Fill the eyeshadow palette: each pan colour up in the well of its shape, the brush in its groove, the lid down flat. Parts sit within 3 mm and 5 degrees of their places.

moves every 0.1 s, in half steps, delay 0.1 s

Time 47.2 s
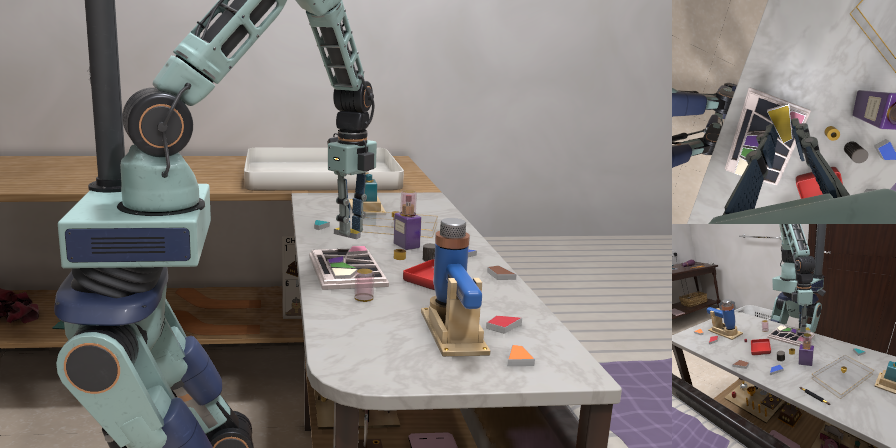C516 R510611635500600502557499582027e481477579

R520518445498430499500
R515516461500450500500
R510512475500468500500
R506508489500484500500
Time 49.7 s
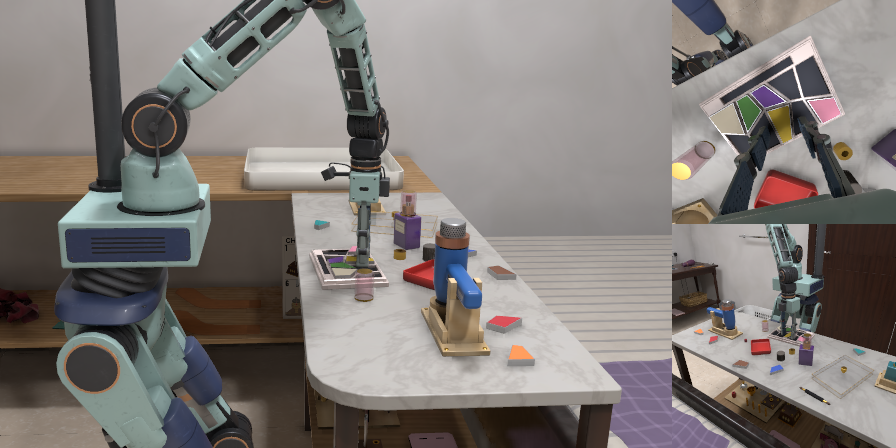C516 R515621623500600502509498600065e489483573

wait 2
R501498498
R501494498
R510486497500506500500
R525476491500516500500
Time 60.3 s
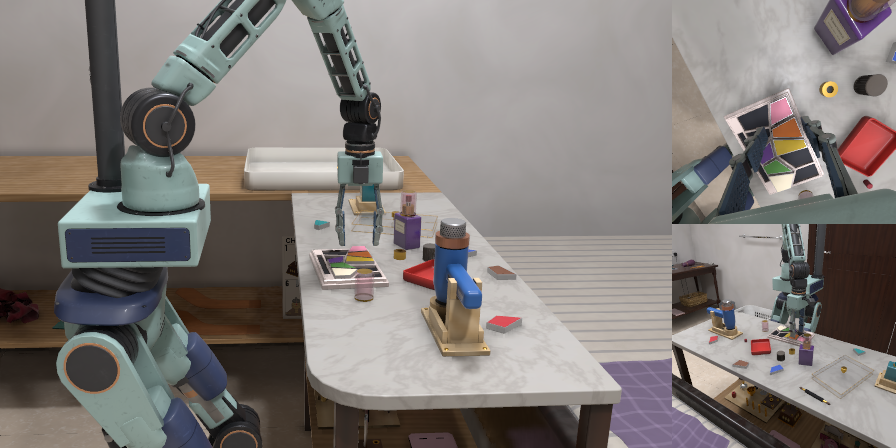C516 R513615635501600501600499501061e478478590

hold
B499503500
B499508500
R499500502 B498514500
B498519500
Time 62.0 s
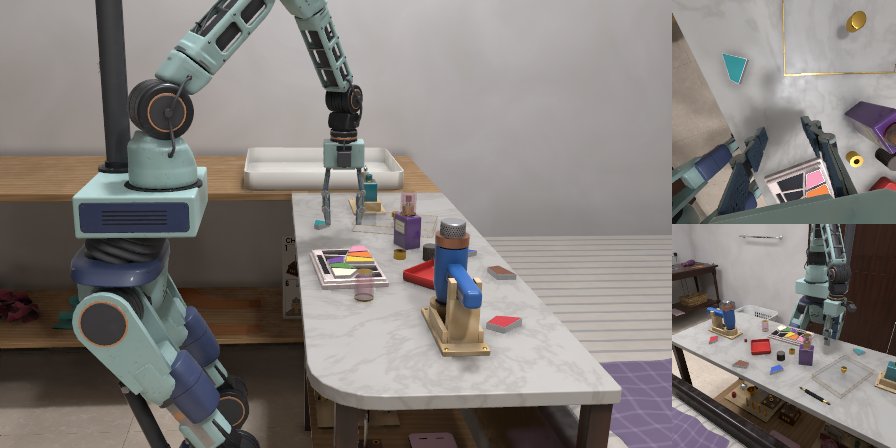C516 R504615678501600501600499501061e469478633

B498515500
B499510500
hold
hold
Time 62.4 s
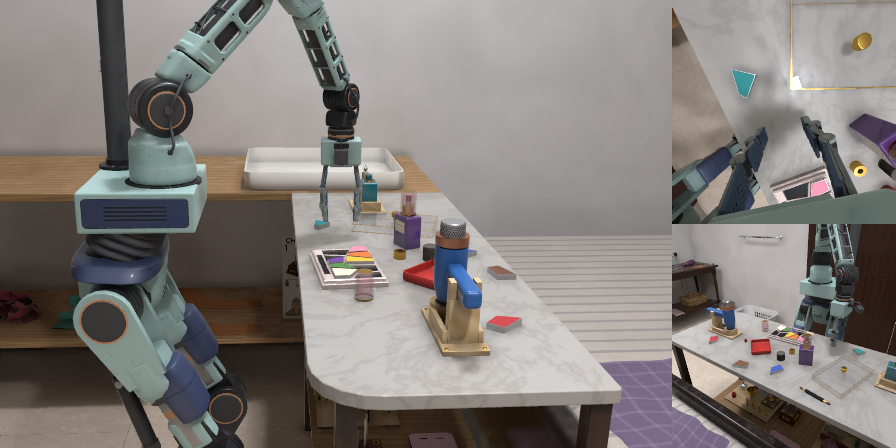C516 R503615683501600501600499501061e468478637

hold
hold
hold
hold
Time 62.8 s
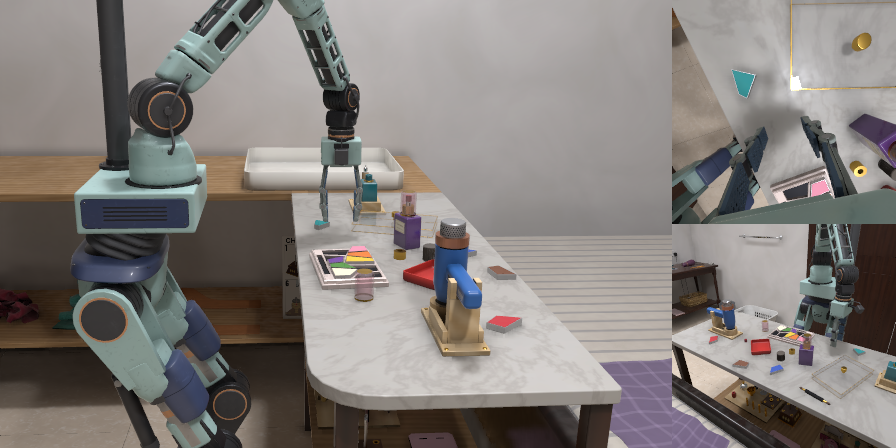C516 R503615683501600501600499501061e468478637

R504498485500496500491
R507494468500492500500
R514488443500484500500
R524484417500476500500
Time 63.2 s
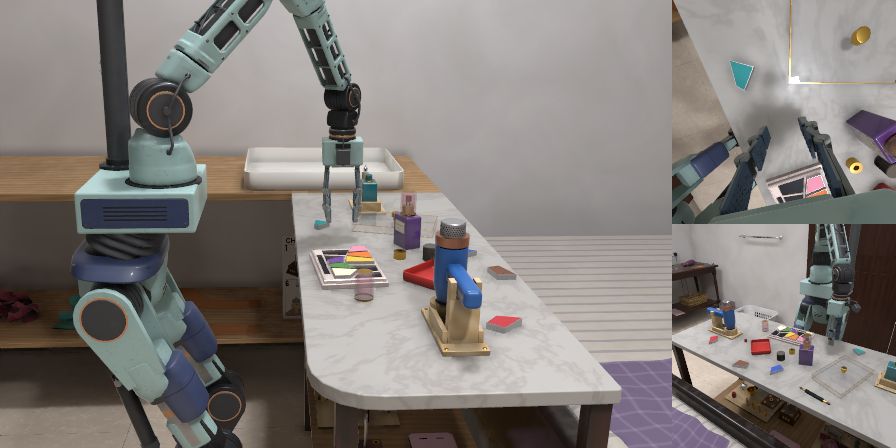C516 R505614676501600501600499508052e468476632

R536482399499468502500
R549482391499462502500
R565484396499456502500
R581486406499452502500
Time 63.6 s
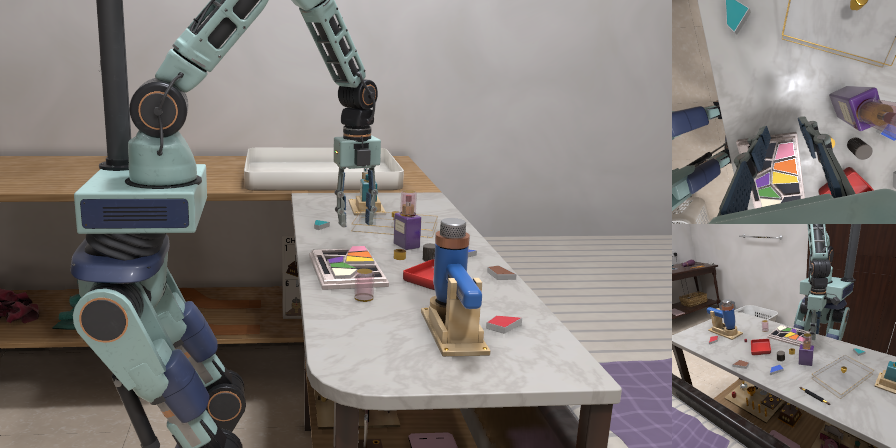C516 R516610653501600501593499536052e471474615

R598490426499450502500
R608494452498448499500
R618498478498448499500
R621504500498452499500
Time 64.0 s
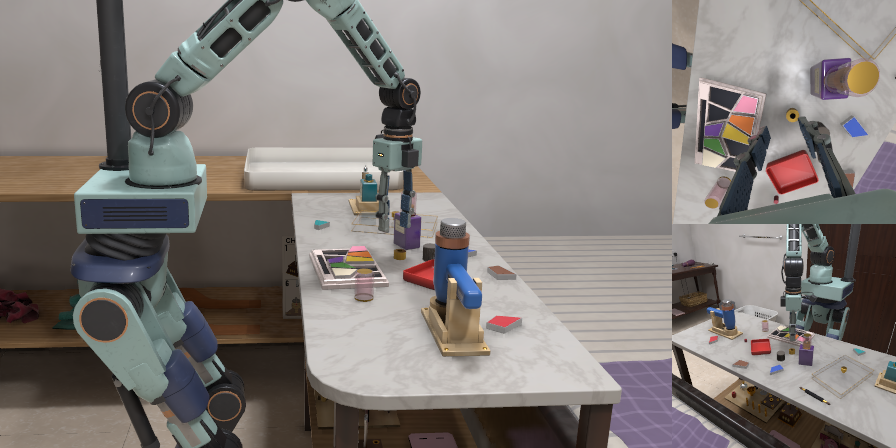C516 R540608641500600501572500569052e482484604

R620516522498458499500
R616528537498462499500
R595538541498468499500
R578542540500474497500
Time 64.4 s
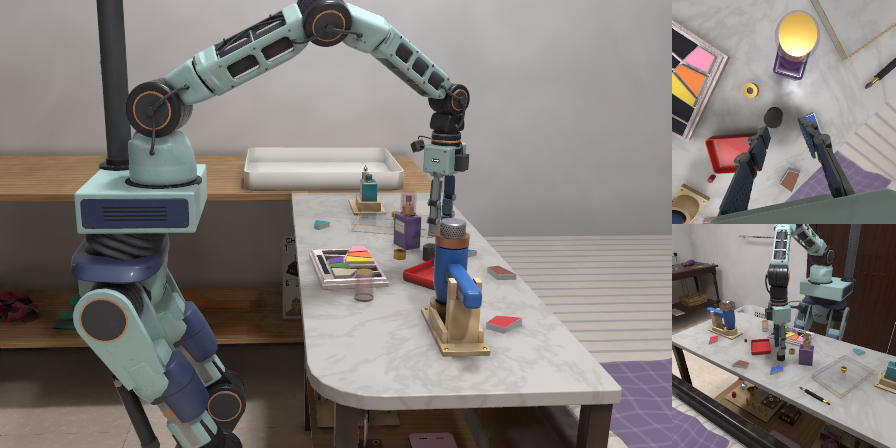C516 R562612646499600500552501585052e493500606

R550536531500484497500
R528526519500492497500
R513514510
R504504505
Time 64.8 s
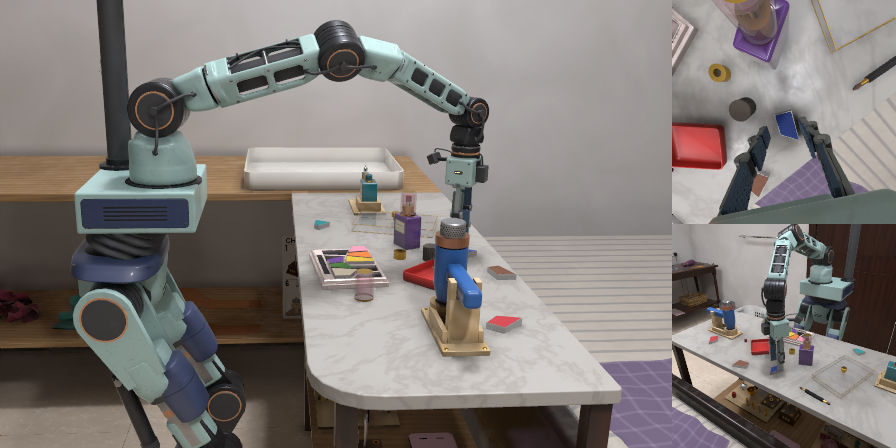C516 R572619651499600500543501590052e500517614

hold
hold
R500512503
R500524503
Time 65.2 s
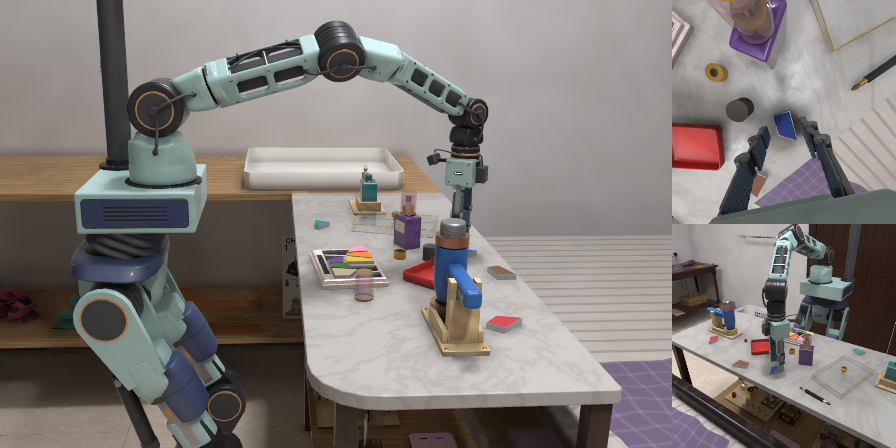C516 R572620651500600500543500590052e500517614

R502524501
R502514501
R499508502
hold
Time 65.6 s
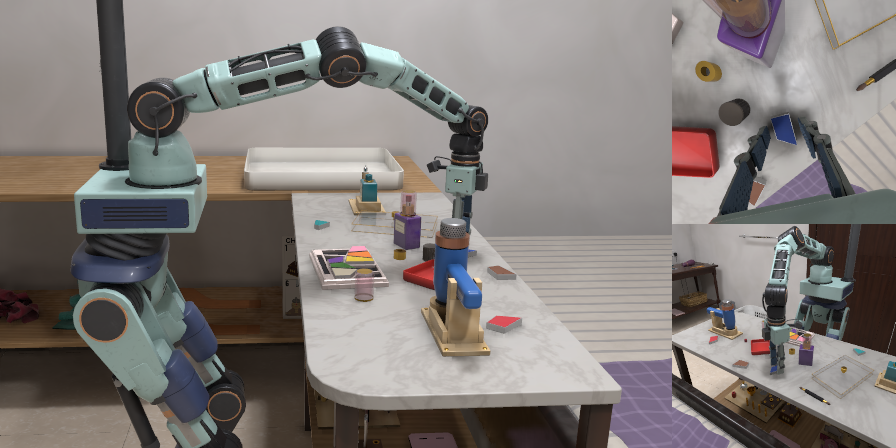C516 R572624652500600500543500590052e500519615

hold
hold
R500500500501500498469
hold
hold
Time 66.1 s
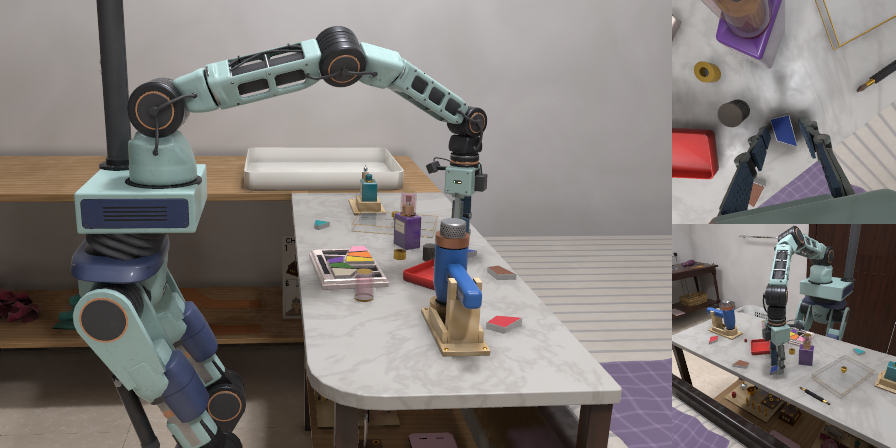C516 R572624652501600500543500590044e500519614

hold
hold
hold
hold
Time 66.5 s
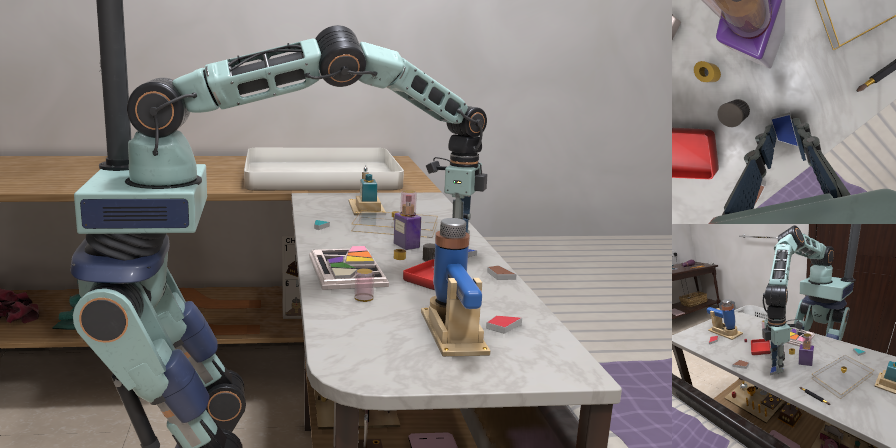C516 R572624652501600500543500590030e500519614

hold
R500498500
R500492500
R495480496500504500500
R490466490500514500500
R480450480500528500500
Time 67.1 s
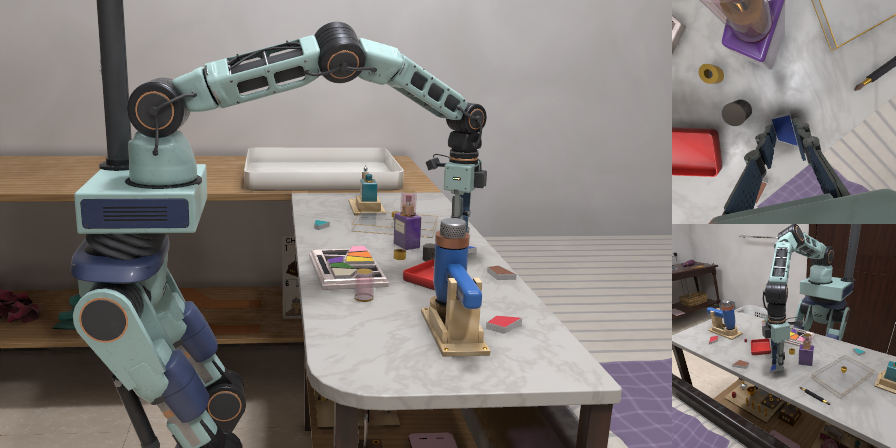C516 R571620651501600500547499588030e499515613

R468438470500544503500
R454440462500560503500
R446450453502574501500
R438468447502582501500
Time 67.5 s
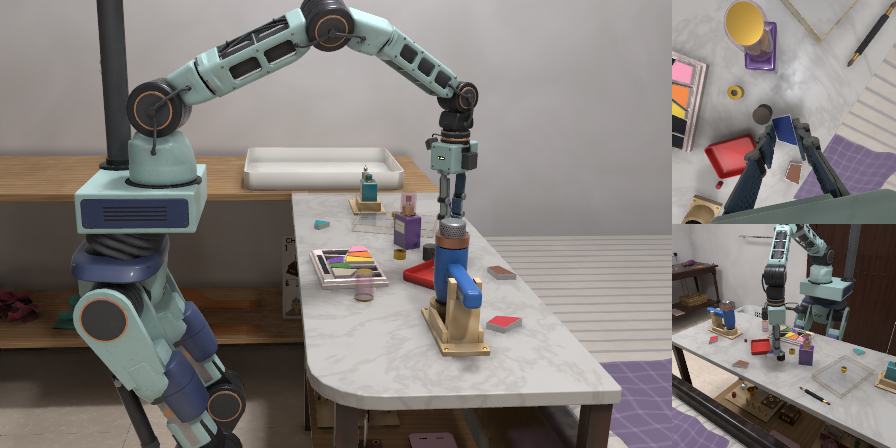C516 R561607643501600501581499559030e491497607

R437488444500584503500
R437500444499586504500
R436502443499588502500
R433502443499588502500
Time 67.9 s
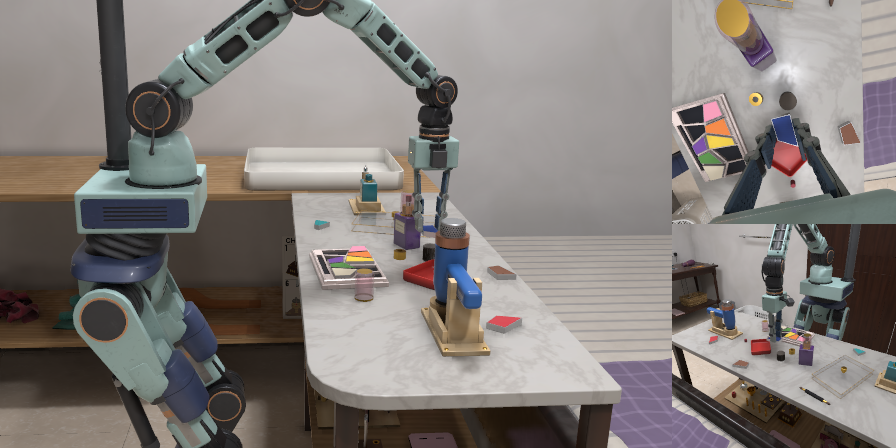C516 R547606630500600501600500497030e481484605

R434504444500586503500
R437506444500588503500
R434508444499588502500
R436512445498584503500
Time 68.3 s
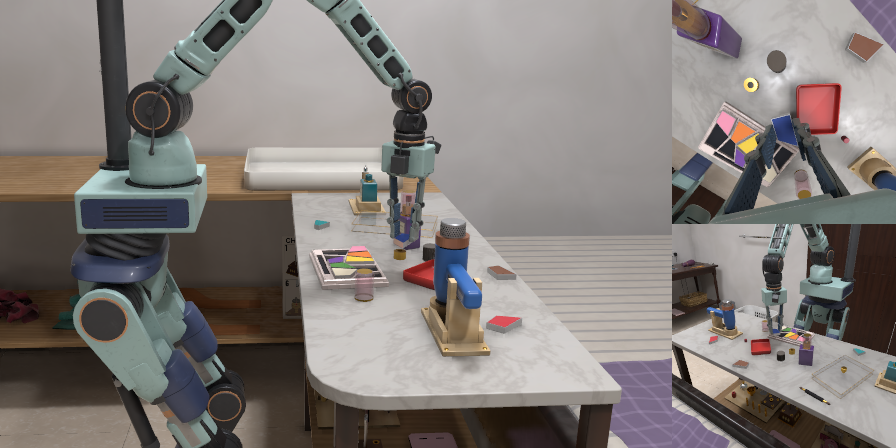C516 R533608618500600502577501436030e473475604

R436520445498586503500
R446524453499576502500
R452524458499566502500
R465520470499546502500
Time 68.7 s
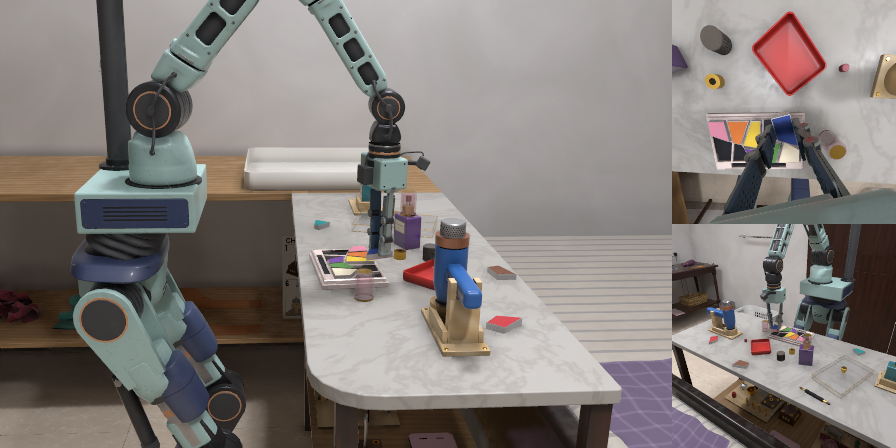C516 R521613607499600501528502404030e469472605

R479514481499528502500
R491512493499514502500
R497510498
R500510500
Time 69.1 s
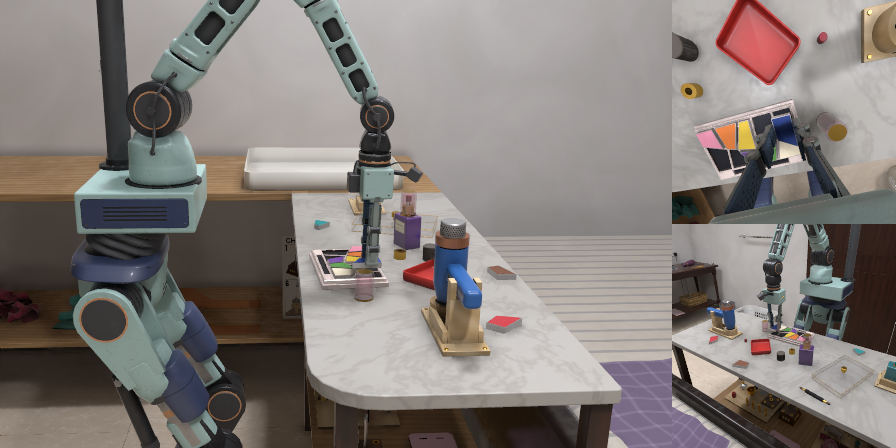C516 R518615604498600501514501401030e469472605

R500508500
hold
R500504500
hold
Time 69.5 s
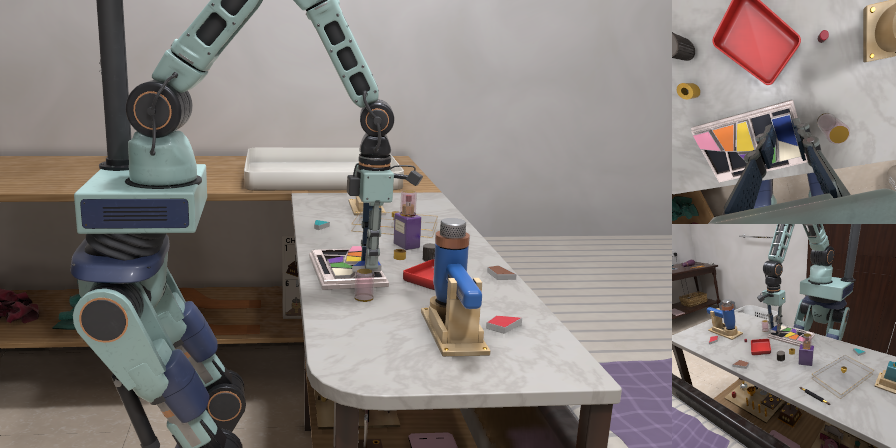C516 R518617604498600501515501401030e471474605

hold
hold
R502502501501498498500
R504504501
R503508500501500498500
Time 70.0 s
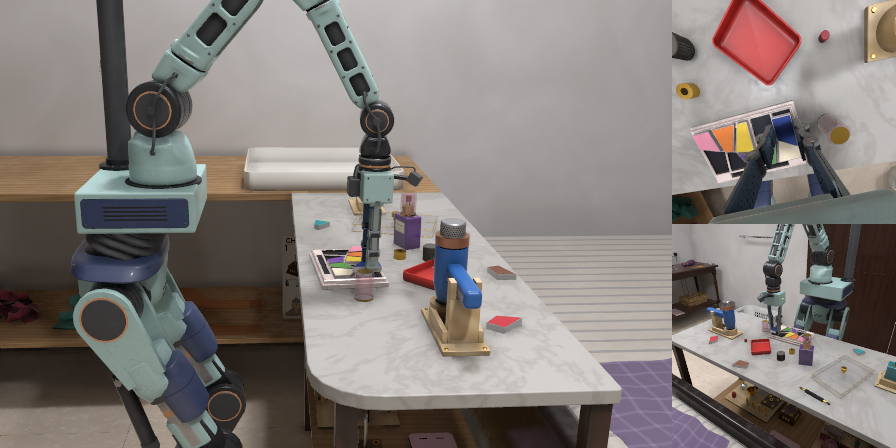C516 R518617604499600502516502401030e471474604

R503512500501500498500
R502514501
R500514500
R500512500
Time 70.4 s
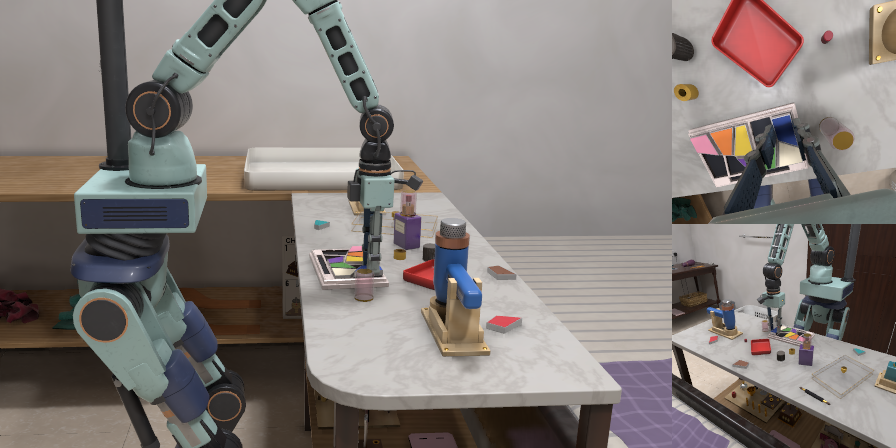C516 R518620604499600502516502401030e473475604

R500508500
hold
hold
R500500500
hold
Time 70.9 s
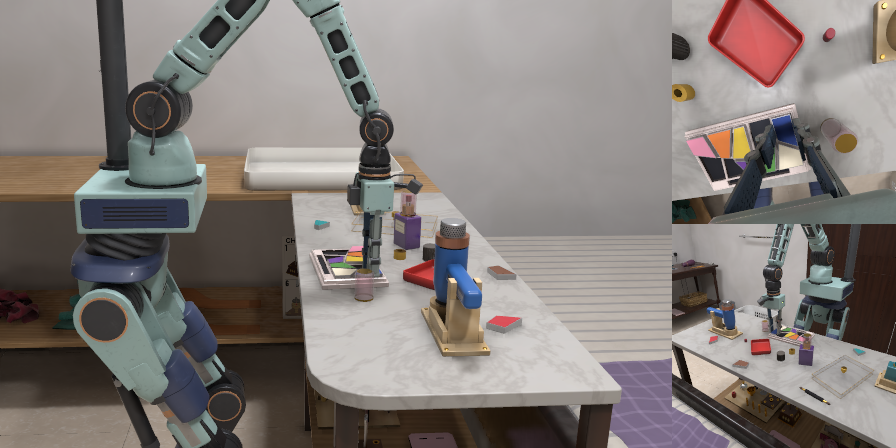C516 R518621604499600502516502401030e473476604

hold
hold
R500500500500500500535
hold
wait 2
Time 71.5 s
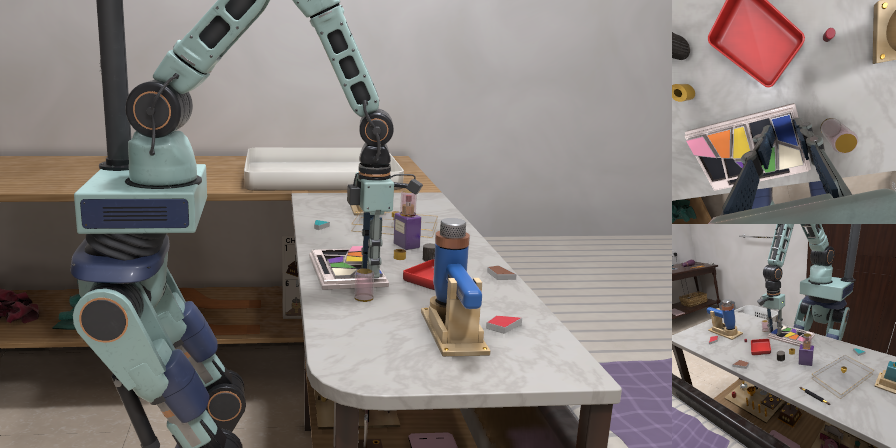C516 R518621604499600502516502401049e473476604

hold
hold
hold
R500496500
R506488499500502500500
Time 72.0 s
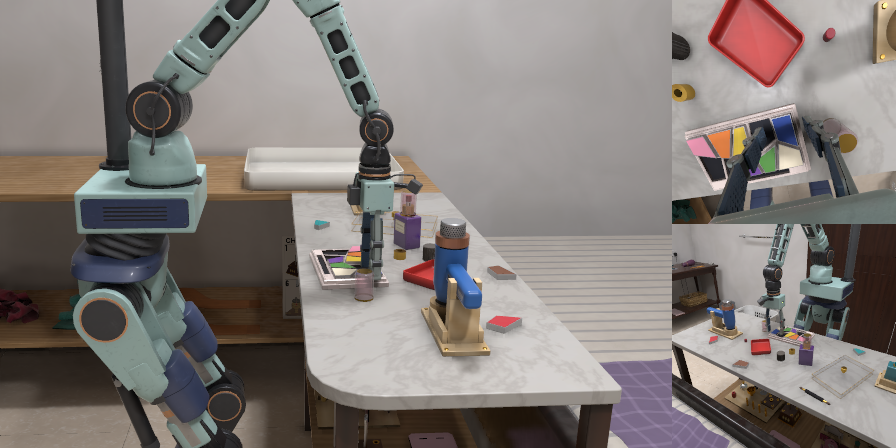C516 R518621604499600502516502401066e473476604

R516480502500512500500
R532472504500526500500
R555468507500544500500
R576468506499564502500
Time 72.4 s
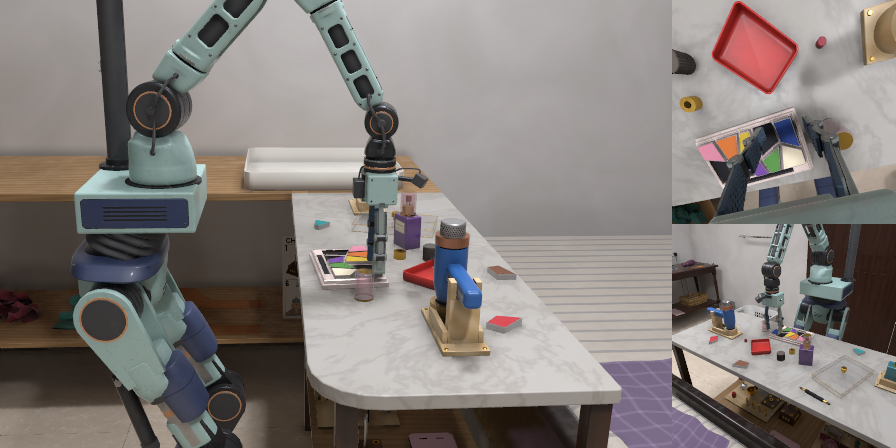C516 R524616605500600502501502400066e473475606

R590474504499578502500
R596482501497586500500
R593490494498590499500
R585498488498590499500
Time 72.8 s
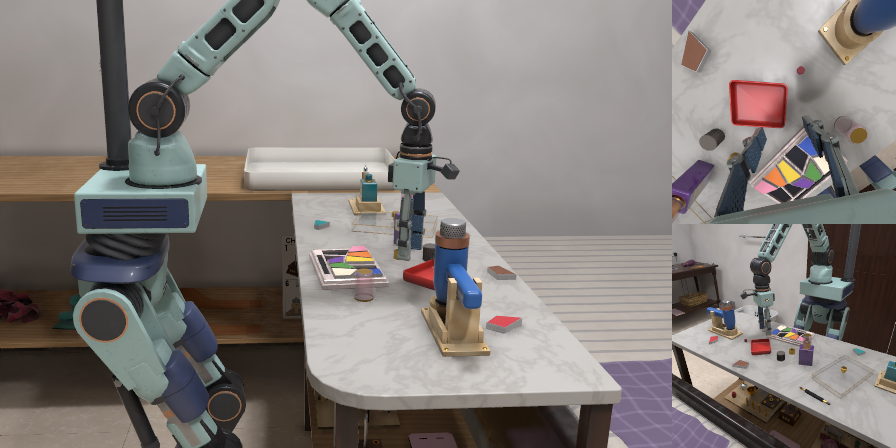C516 R544611606499600502443501418066e481483614

R578500477498592499500
R572502472498592499500
R565502465498590499500
R559502457498590499500
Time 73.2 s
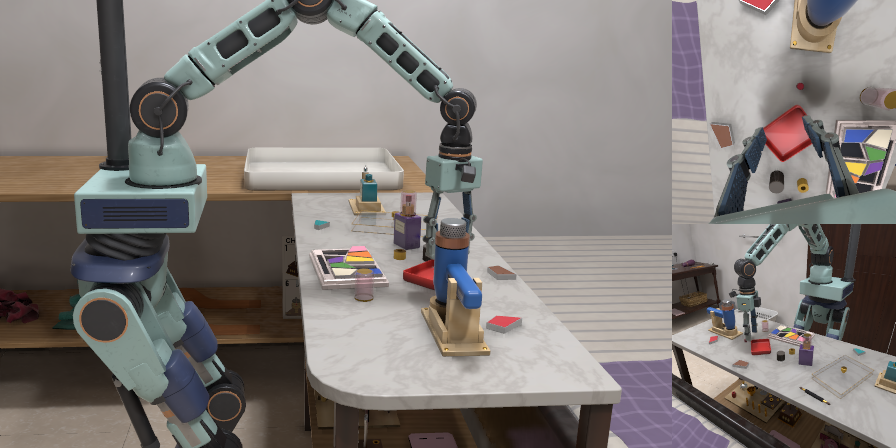C516 R560611600499600501404499473066e490496617

R552504449500592497500
R544506443500592497500
R539506434498592499500
R532508429498590499500
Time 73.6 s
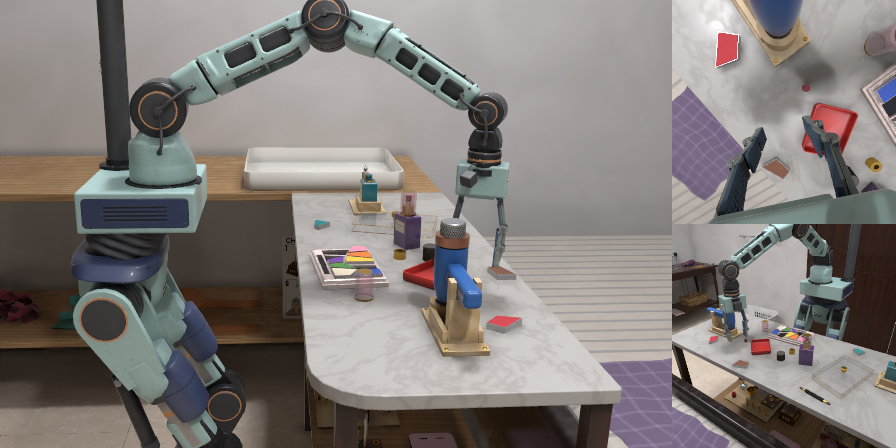C516 R571612589499600502409499542066e497508613

R524510420497592498500
R516510414498592499500
R511512407498592499500
R505516405498586499500
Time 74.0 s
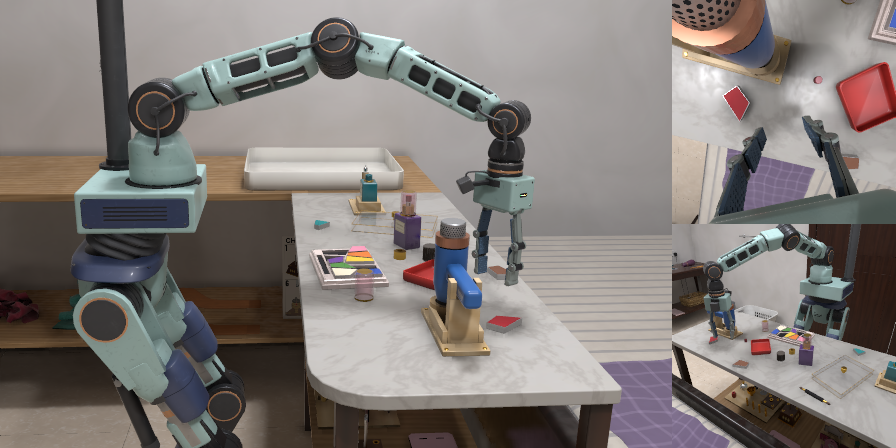C516 R576614571499600501458499591066e501519603

R500518412498576499500
R496514426498562499500
R496510449498544499500
R499508469498526499500
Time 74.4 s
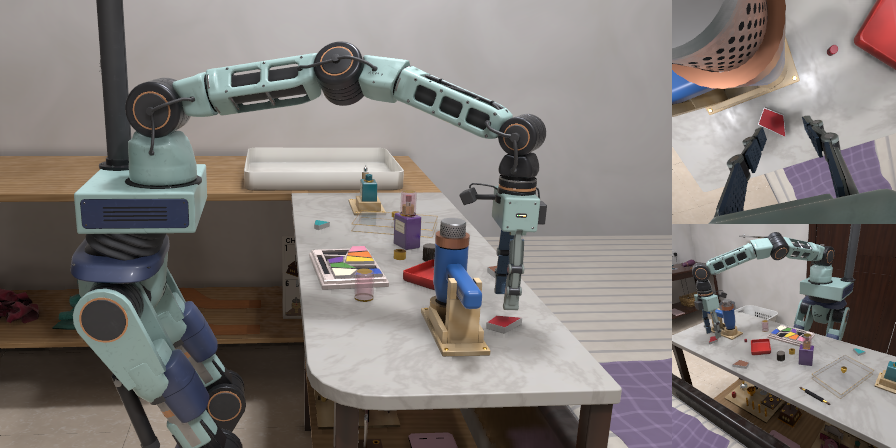C516 R576617554499600501507499600066e501526594

R500510487498510499500
R500510497
R500508500
R500508500
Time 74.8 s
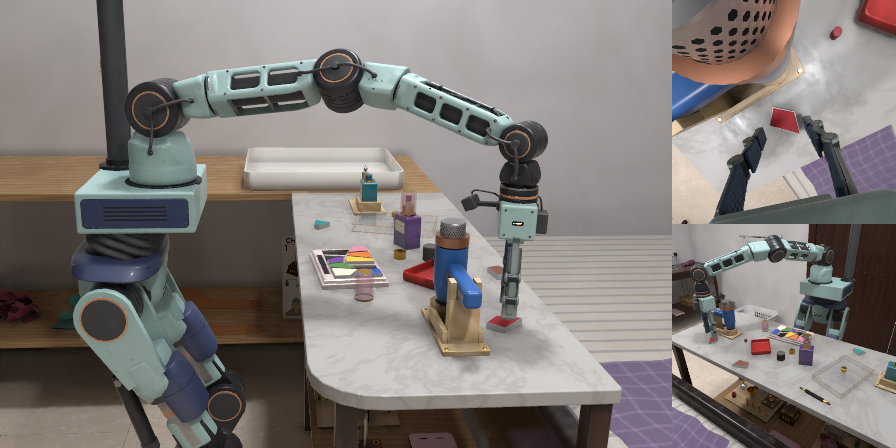C516 R576619550500600500519500598066e501529591

hold
R499504502
hold
hold
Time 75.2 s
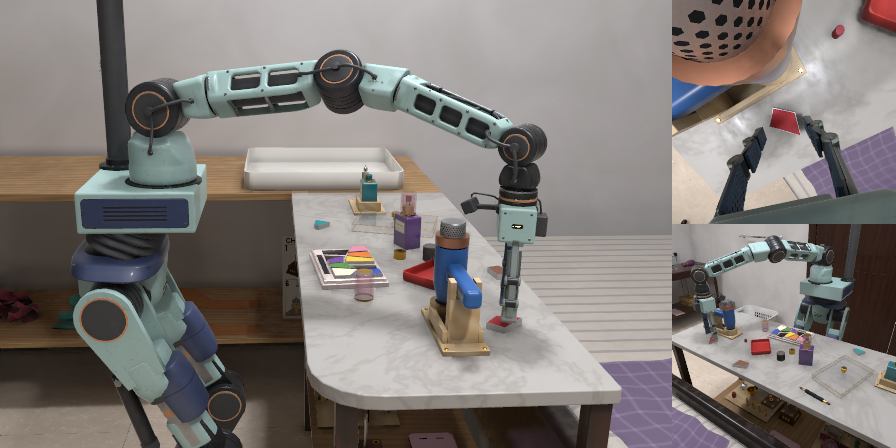C516 R576620550500600500519500598066e501529591

hold
R501510498
R501520498
R500522500500502500500
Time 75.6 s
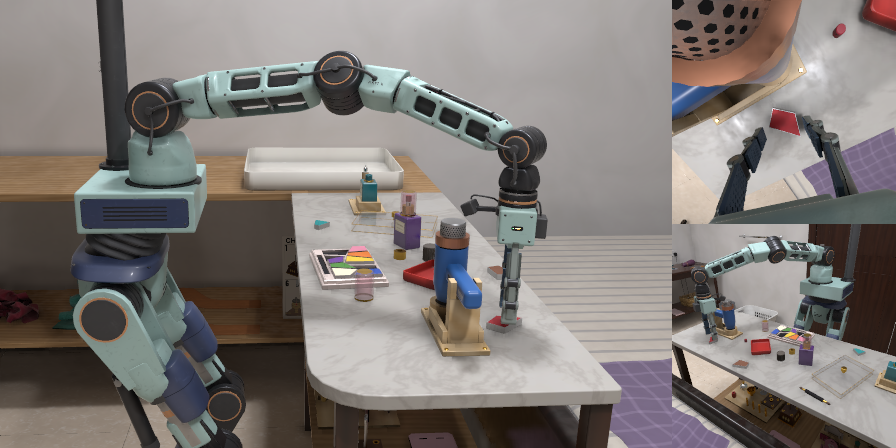C516 R576622550500600500519500598066e502531591

R500512500
R500506500
hold
hold
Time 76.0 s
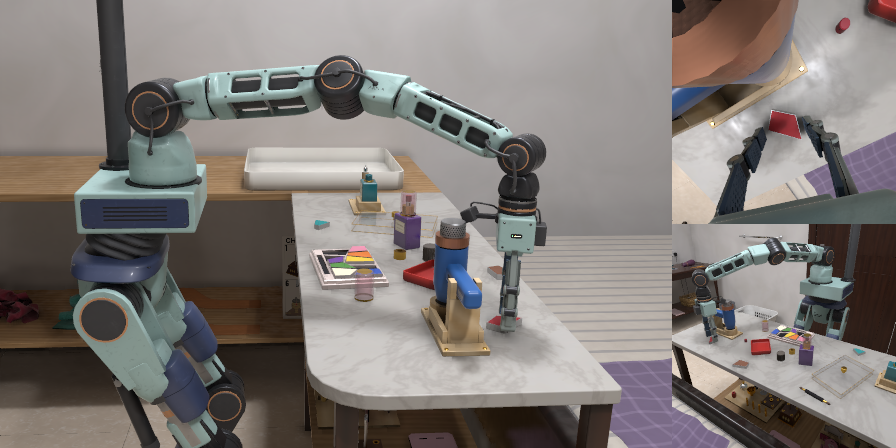C516 R576624550500600500519500598066e502532591

hold
R500500500500500500475
hold
hold
hold
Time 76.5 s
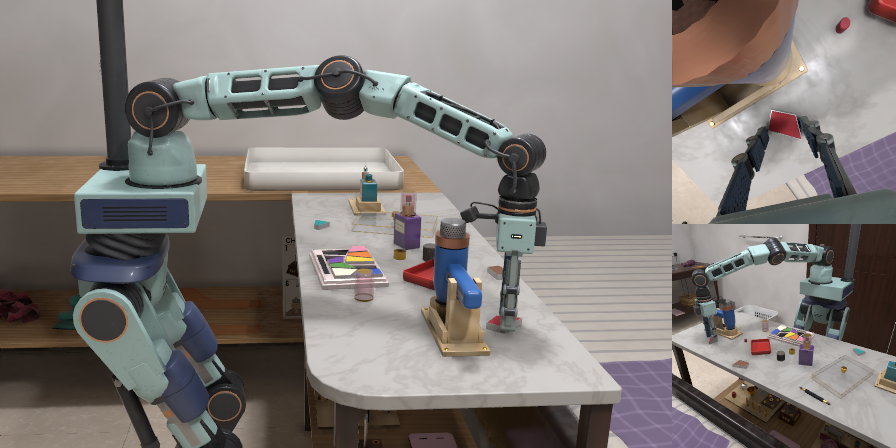C516 R576624550500600500519500598051e502532591

hold
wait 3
R500498500
R500496503500498500500
R502488517500490500500
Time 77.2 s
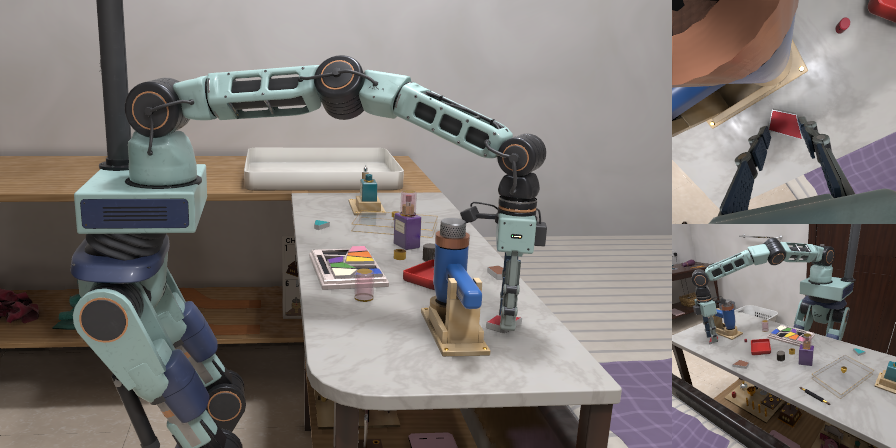C516 R576624550500600500519500598050e502531591

R503480538500480500500
R505472565500466500500
R504468586500454500500
R499466606500440500500
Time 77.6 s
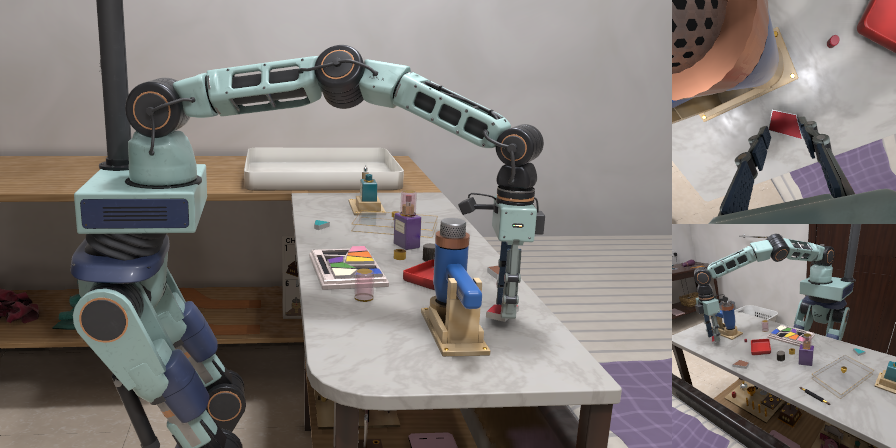C516 R577620558500600500504500600050e502526597

R492468615502430501500
R481472617502424501500
R469476612500420500500
R454482606500416500500
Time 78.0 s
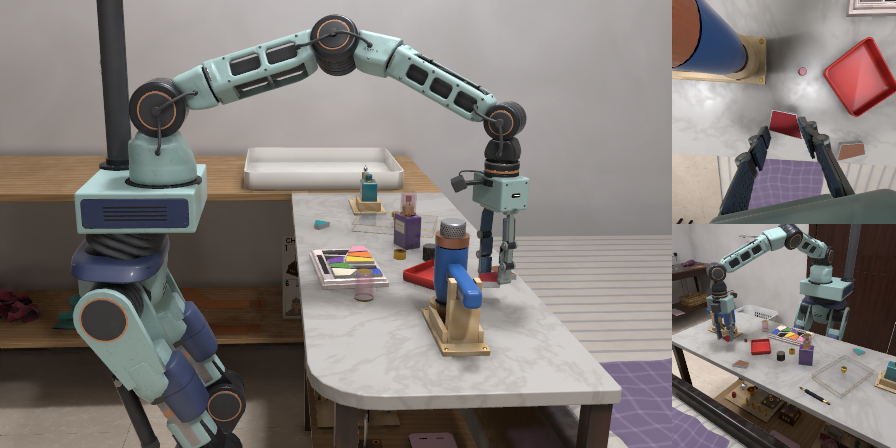C516 R574613586501600501447500585050e496507616

R441486596502416501500
R426490582500416503500e452430539
R412492574499414502500e446428531
R401496560500416500500e442426513
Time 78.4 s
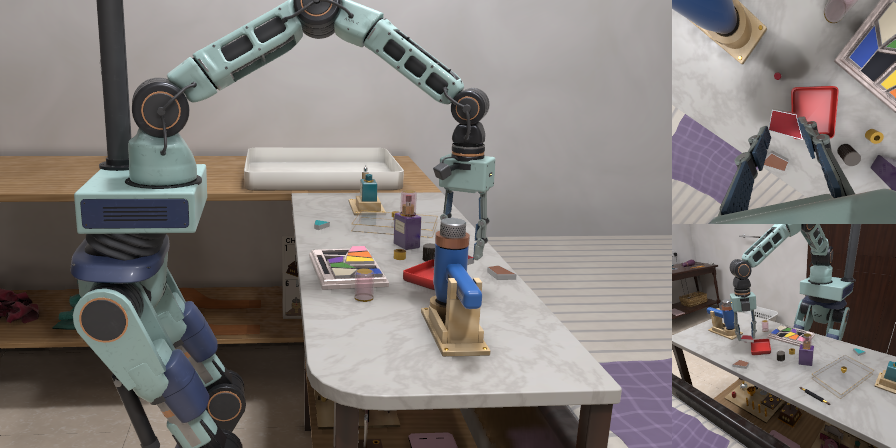C516 R562610604502600501410501543050e488495624

R392500545502418501500
R383506531500422503500
R382512522500428503500
R393516514500438503500
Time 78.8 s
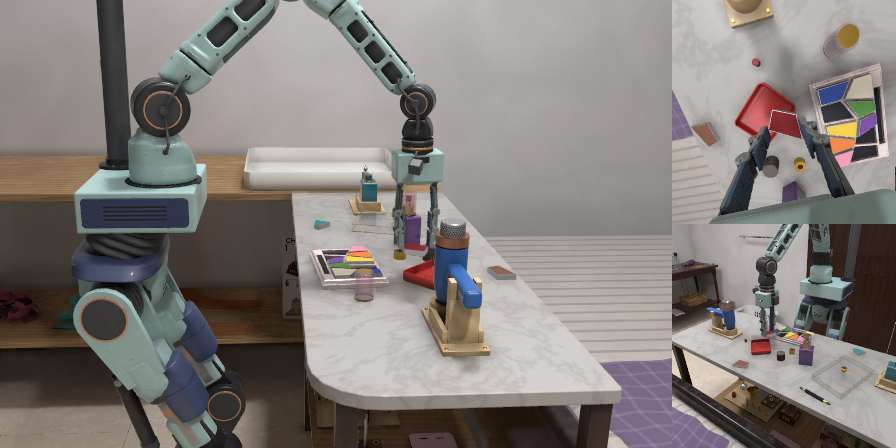C516 R535610615503600501403503475050e472476623

R407516506499450502500
R433512501499466502500
R457510500500478503500
R483510499
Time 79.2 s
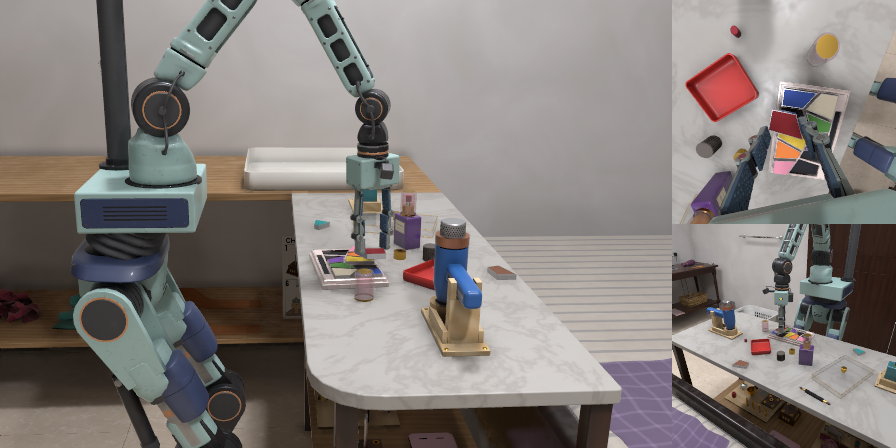C516 R518613616503600501416503445050e466471621

R496512499
R500510500500500500500
R500508500
R500504500
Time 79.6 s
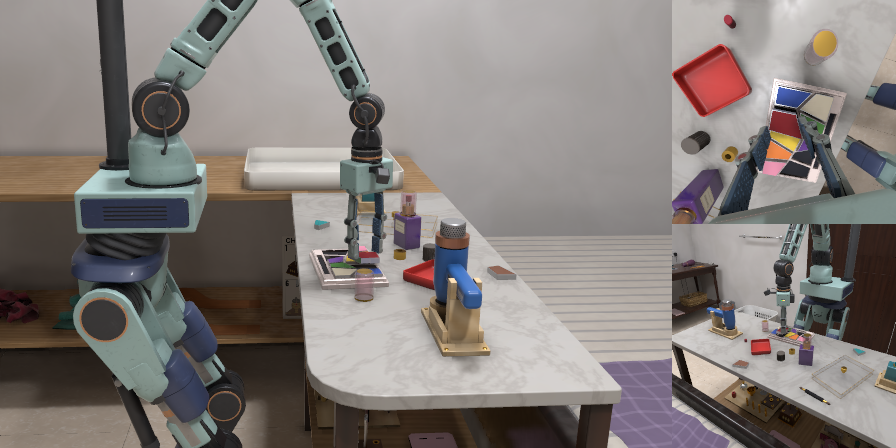C516 R516616616502600502419502442050e467472620

R500502500
hold
hold
R500506500
R500510500497498500500
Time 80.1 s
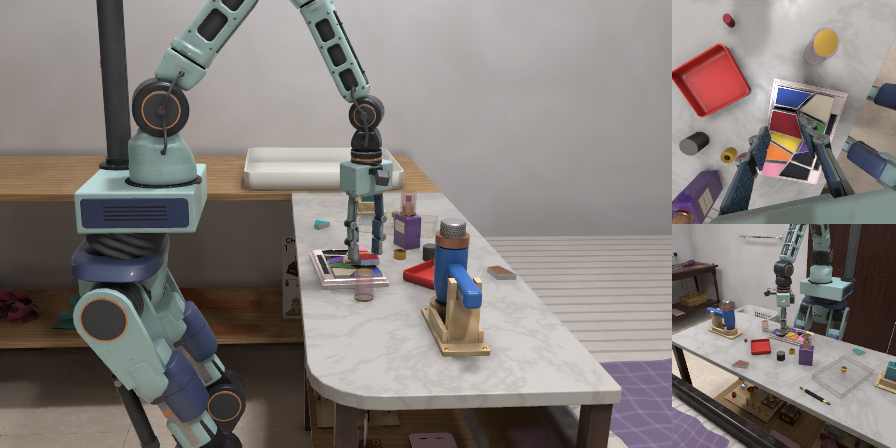C516 R516616616502600502419502442050e468472620

R500512500
R500512500
R498510499
R500506500
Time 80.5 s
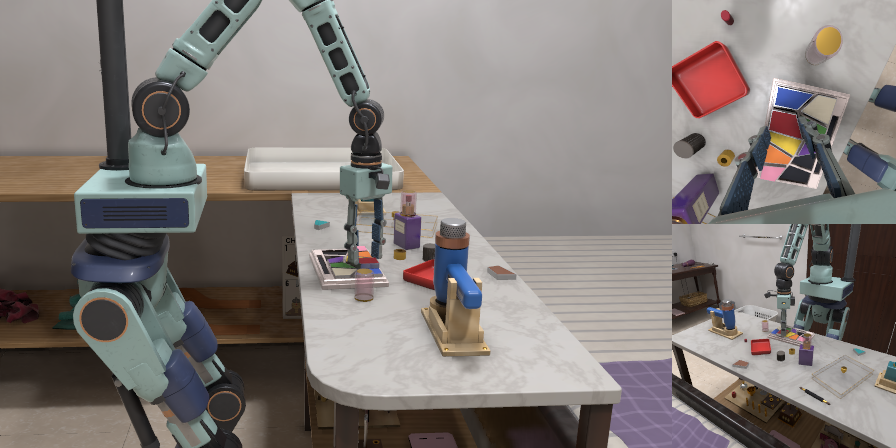C516 R516619616502600500419502441050e470474621

R500504500
hold
hold
hold
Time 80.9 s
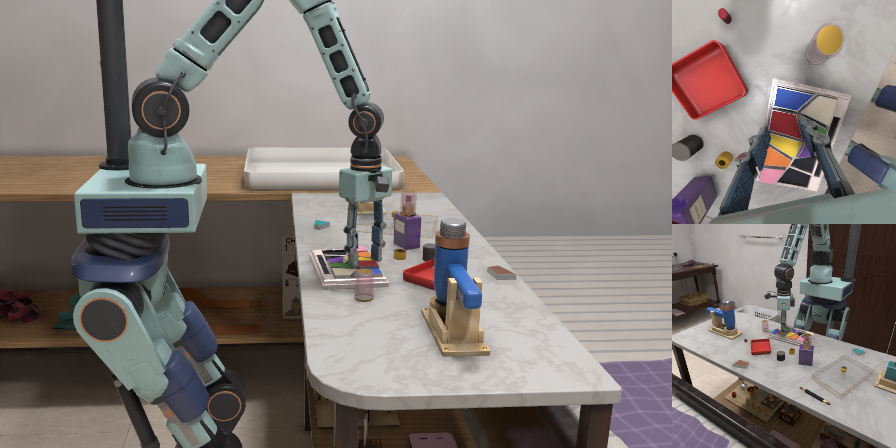C516 R516620616502600500419502441050e470474621

R500500500500500500510
R500500500500500500509
hold
hold
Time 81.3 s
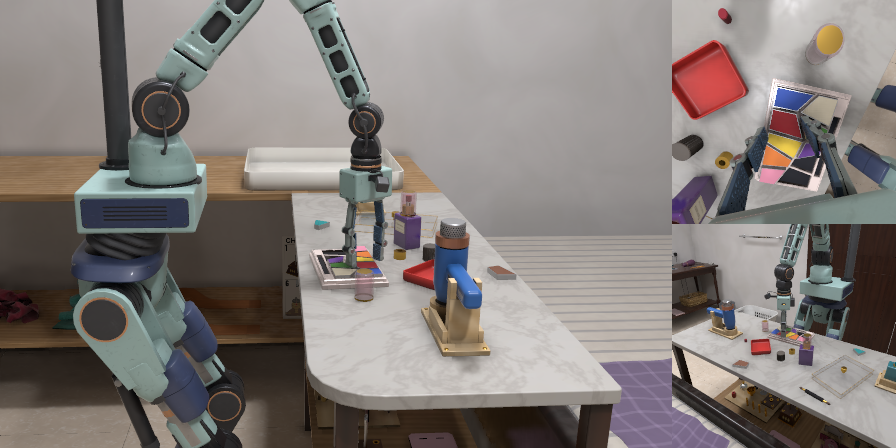C516 R516620616502600500419502441059e470474621

R500496500
R502492501
R512486501500502500500
R529480502500504500500
